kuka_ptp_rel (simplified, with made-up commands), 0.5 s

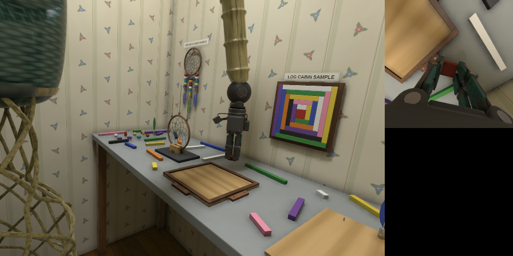R joints 116 4 -11 109 46 -10 21, 642 -351 61, 1 -1 -100, 97 25 0, 32. Torso joints 776. Camera -91 -620 289, 83 52 -18, 54 -84 8

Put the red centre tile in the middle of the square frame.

PTP_REL {A1 2.64, A2 16.80, A3 8.39, A4 15.04, A5 0.91, A6 21.37, A7 13.85}
GRIP(22.0)
SET_torso({t1 1.2})
